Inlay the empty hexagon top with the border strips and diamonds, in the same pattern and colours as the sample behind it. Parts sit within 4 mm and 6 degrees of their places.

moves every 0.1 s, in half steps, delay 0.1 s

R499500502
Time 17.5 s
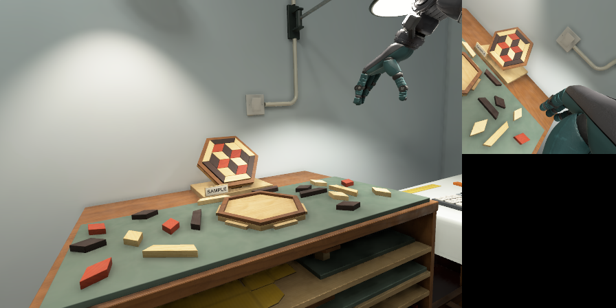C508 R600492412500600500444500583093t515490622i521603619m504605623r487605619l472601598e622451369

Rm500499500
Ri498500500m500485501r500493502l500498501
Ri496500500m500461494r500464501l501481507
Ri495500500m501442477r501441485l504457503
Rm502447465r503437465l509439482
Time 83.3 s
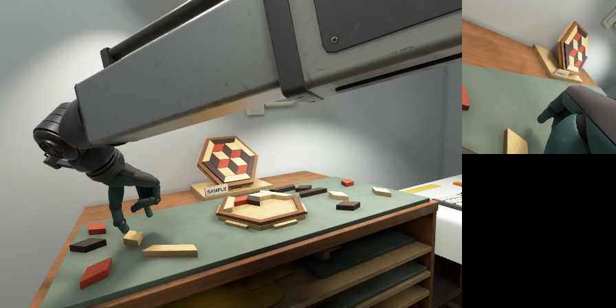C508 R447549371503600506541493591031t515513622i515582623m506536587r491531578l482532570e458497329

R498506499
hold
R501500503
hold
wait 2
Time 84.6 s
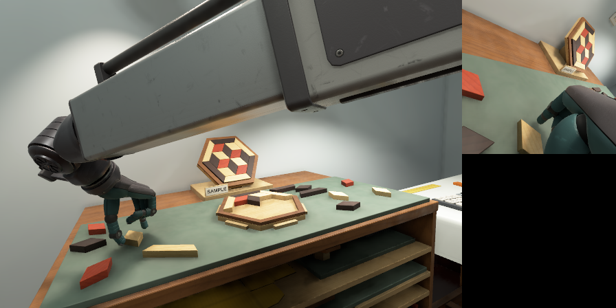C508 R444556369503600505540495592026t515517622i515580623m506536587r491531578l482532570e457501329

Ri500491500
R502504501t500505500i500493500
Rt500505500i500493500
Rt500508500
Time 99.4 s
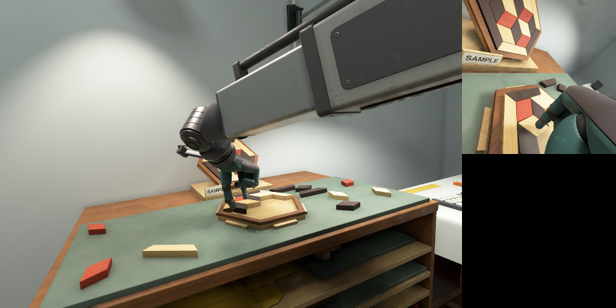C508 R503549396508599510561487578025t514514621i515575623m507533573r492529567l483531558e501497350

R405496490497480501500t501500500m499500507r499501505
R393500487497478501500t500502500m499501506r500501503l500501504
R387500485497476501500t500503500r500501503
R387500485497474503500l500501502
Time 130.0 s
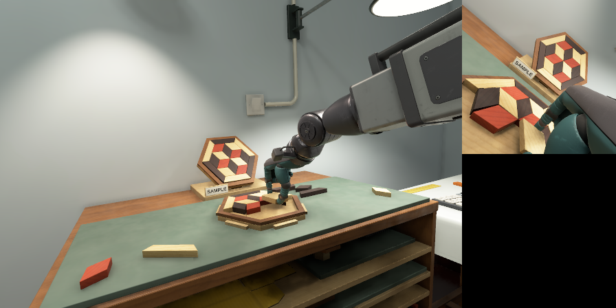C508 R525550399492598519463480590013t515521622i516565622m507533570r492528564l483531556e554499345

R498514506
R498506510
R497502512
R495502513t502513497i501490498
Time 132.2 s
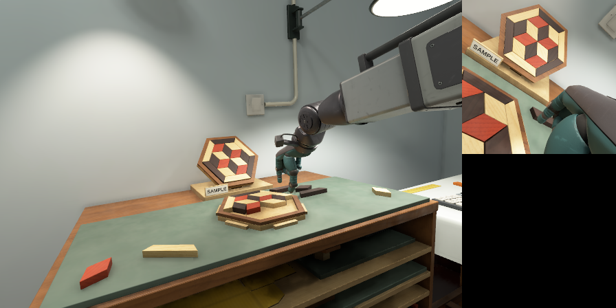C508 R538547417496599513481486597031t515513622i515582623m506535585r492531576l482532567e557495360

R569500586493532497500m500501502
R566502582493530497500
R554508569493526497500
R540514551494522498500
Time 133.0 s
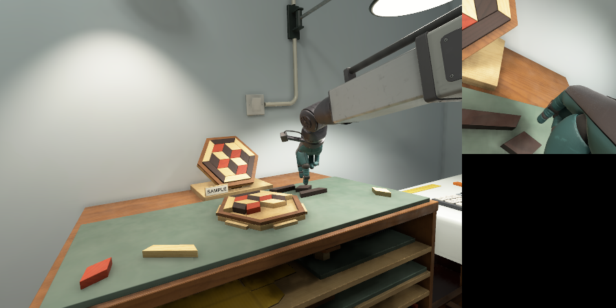C508 R557550440500600505512495599031t515513622i515582623m506536587r492532578l482532570e564496386

hold
hold
R500510500t500501500i500495500
R500518500t500505500i500494500
R499516502
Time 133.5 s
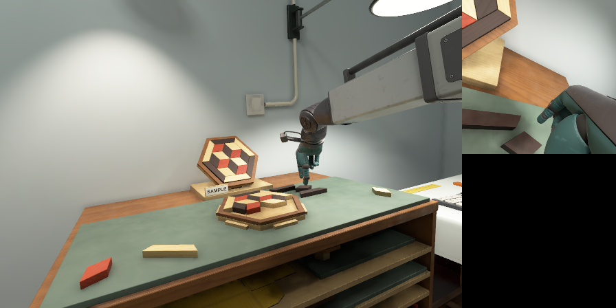C508 R557550440501600505512495599031t515513622i515582623m506536587r492532578l482532570e564496386

R499512502
R500512500
R500516500
R500520500t500497500
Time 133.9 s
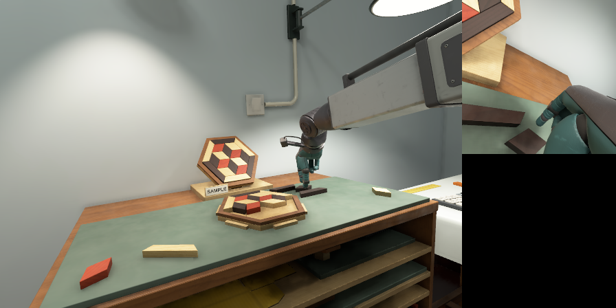C508 R557554440501600505512495599024t515517622i516576623m506536587r492532578l482532570e564499386

R499522502t500502499i500494500m500499498r500499498l500500499
R499514502t499497500i499499500m501500500r500500499l500501501
R500506500t499501500m500501500
Ri500501500m500501501
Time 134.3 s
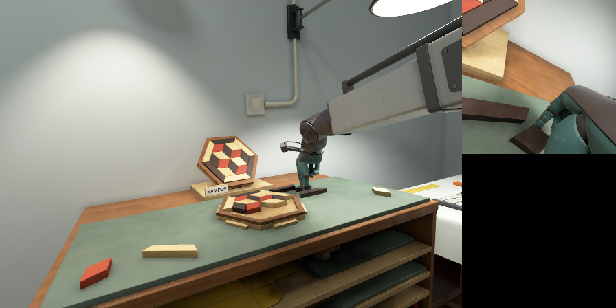C508 R557557440501600505512495599022t515517621i516573623m506536586r492531578l482532569e564502386

Rt500505500i501494500m500500499r500499499l501500499
Rt500507499i501491499m500498496r500499496l501499496
R501502503t501511498i501488498
Rt501512498i501490498m500498496r500499496l502499496
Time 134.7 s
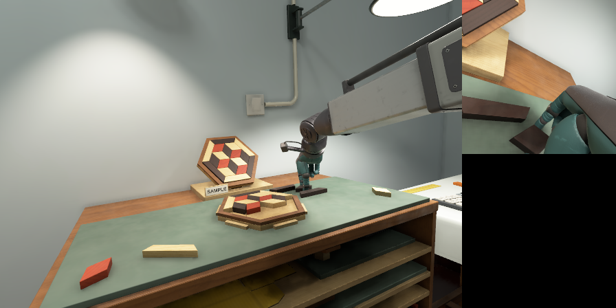C508 R557557439500600504512496599020t515518622i516570623m507536585r492531577l482532569e564502386

Rm500498496r500499496l502500496
Rm500498496r500499496l501500496
Rm500499496r500499496l501499496
R499502502t500510498i500492499m500499496r500499496l500499496
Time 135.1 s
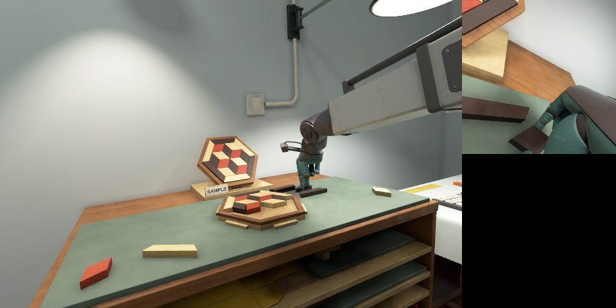C508 R557557440501600505512495599014t516521621i516567622m507534580r492530572l484531563e564502386

Rm500499496r500499496l500500496
R499500502m500499496r500499496l500500497
R499492502500496500500t500511498i501490498m500499496r500499496l500500498
R498480499500492500500t501511498m500499496r500500496
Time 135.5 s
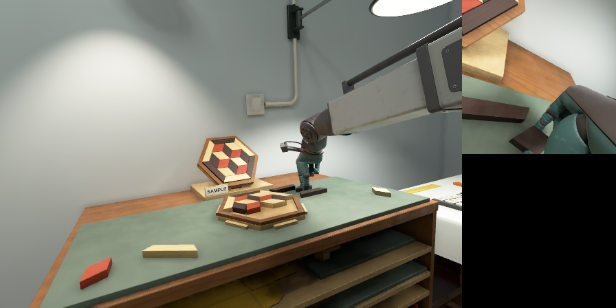C508 R557557440501600505512495599012t515522621i515567622m507532575r492529568l483531558e564502386

R495462491503480499500
R488452482504466500500i502489498m500500497r500500497
R473460461506450500500
R455478441506440502500
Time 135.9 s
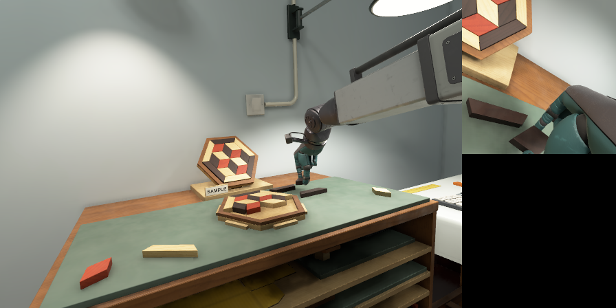C508 R556550438500600506498494600012t515522622i515567622m507532572r492528565l483531557e566496384

R445490426506436502500
R441498421505434504500
R439502420504434506500
R439502422504434506500
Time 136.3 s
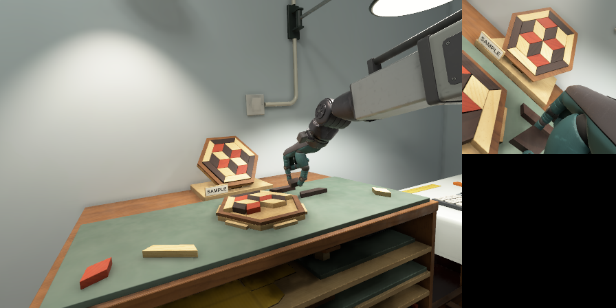C508 R543547422495599510449489586012t515522622i516567623m507532571r492528565l483531557e569495373

R439502422504434506500
R439502420501434507500
R441502422501434507500
R443502428501436509500
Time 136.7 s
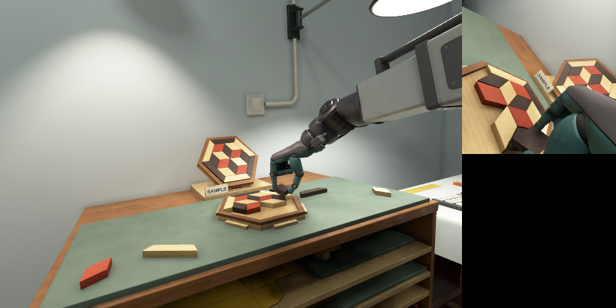C508 R530547405487599509417484553012t515522622i516567623m507532571r492528565l483531557e569496366

R451504439499442508500
R463506453498454506500
R477506471499468504500
R487504484497480503500
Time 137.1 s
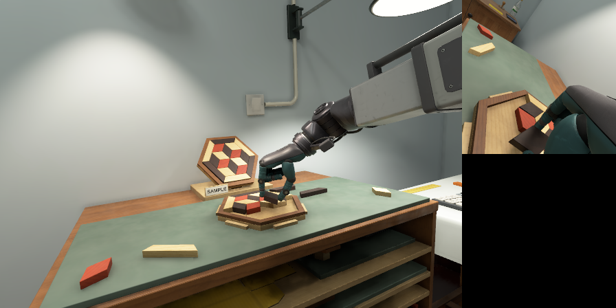C508 R522547394481598505404480521012t515522622i516567623m507532571r492528565l483531557e566497366

R494504493497490501500
R498502499
hold
hold
R501508503500502500500
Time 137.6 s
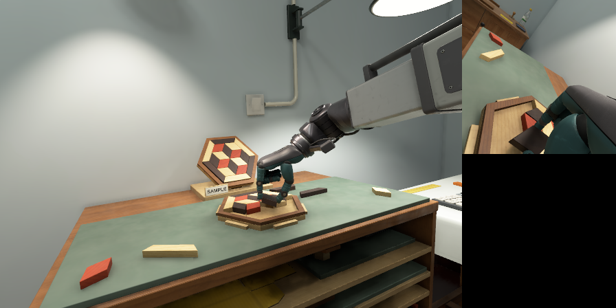C508 R520548391480598502403480512012t515522622i516567623m507532571r492528565l483531557e565498368

R501516503500504500500
R502520501
R499520502
R498514506
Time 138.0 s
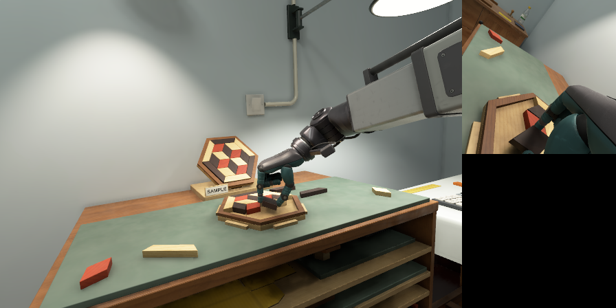C508 R520551391480598503403479514012t515522622i516567623m507532571r492528565l483531557e565501367

R496506511
R495502513
R495502513
hold
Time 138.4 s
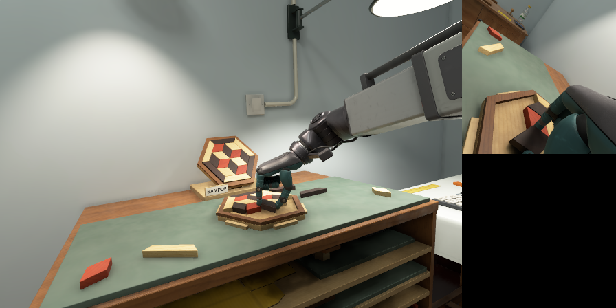C508 R519552393480598503403479514012t515522622i516567623m507532571r492528565l483531557e564502369

R499502504
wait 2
Rt500506499i500495499
R500502500t500501500i500501500r500500501
Rt500499500r500500501
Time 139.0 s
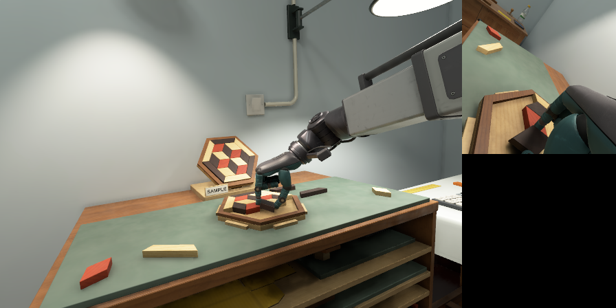C508 R519552394480598503403479514012t516522622i516567623m507532571r492528565l483531557e564502370

Rr500500499
Rt500499500i500501500r500500499
R499498502t500499500
R500482500t500495500i500506500m500500501r500500501
R496466499t500492500i500512500m500500506r499501505l500499504
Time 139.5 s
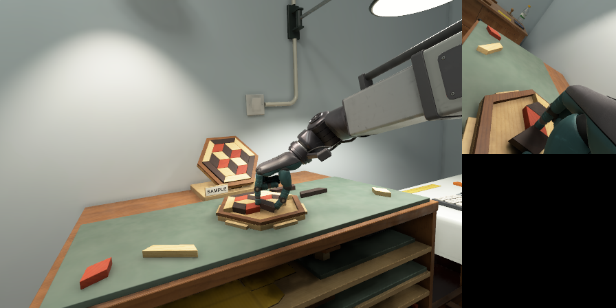C508 R519552394480598503403479514015t516520622i516569623m507532571r492528565l483531557e564502370

R471470482499496497500t499493500i499512500m500502510r499501506l500501509
R441484464499492497500t499496500m500504510l500501507
R421496449500488496500t499499500m499503509r499502506
R413500442500488496500m499502507r500502505l499502505
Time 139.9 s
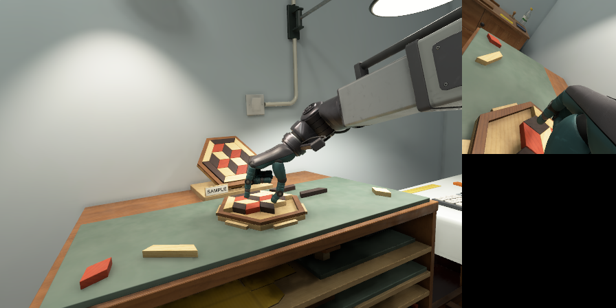C508 R513547390481598502403481511029t515513622i515581623m507534579r492529572l483531563e558497367

R410500440500488496500m500501503
R410500440499486497500m500501503r500501503
R410498440499486497500l500500504
R410498440500486496500
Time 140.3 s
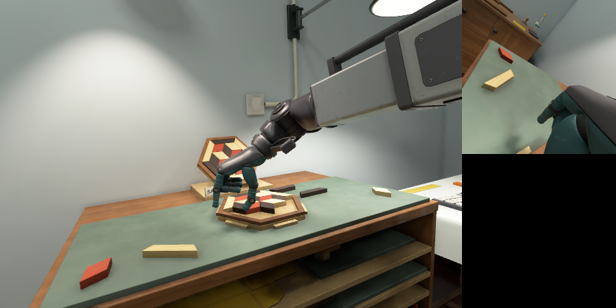C508 R494547377485599500401485502031t515513622i515582623m506536585r492531577l482532568e541496359

R410500440500486496500l501500501
R410500440499486497500l501500501
R410500440499486497500
R410500438500486496500
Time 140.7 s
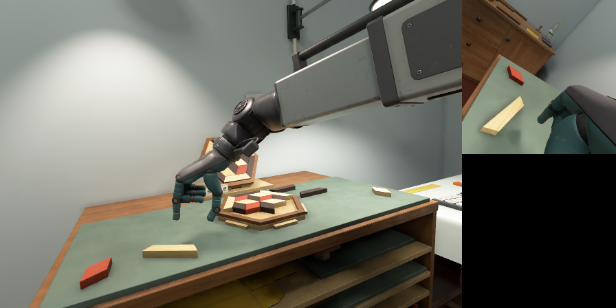C508 R478547365488599499401488493031t515513622i515582623m506536587r491531578l482532570e523495352

R412500439500486496500
R412500441501486498500
R411500443501486498500
R416504445500486496500
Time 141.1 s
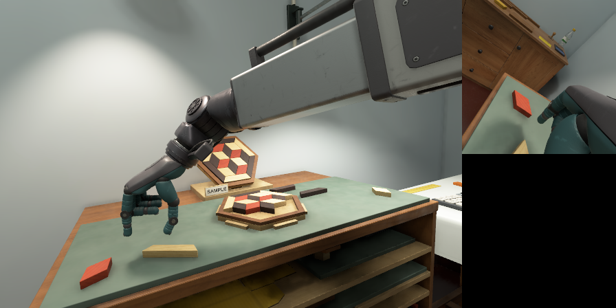C508 R459547352492600498402492483031t515513622i515582623m506536587r491531578l482532570e504494344

R435516457500488496500
R454524469501492498500
R476522484500494500500
R490514494
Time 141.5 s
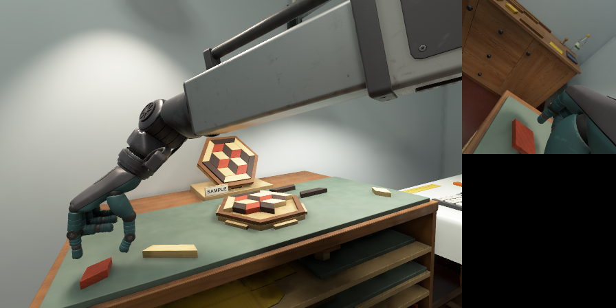C508 R442550341496600498404495473031t515513622i515582623m506536587r491531578l482532570e489496338

hold
hold
R501500503
hold
hold
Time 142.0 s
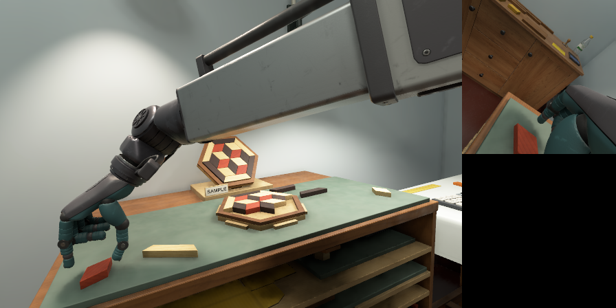C508 R440552340495600498404495472031t515513622i515582623m506536587r491531578l482532570e488498338

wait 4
R503514503500498500500t500503500i500494500
R503528503t500506500i500490500
R501528503500498500500t500510500i500488500
R499518502t500510500i500488500
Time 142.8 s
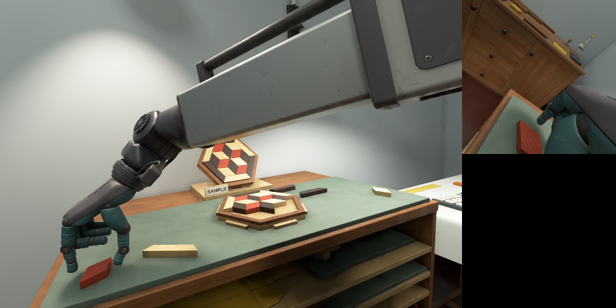C508 R441555340496600498404495471026t515515622i515577623m506536587r491531578l482532570e488500339

Ri500496500
Ri500497500
Rt500496500i500498500
Rt501501499i501493499m500500498r500499498l501500499
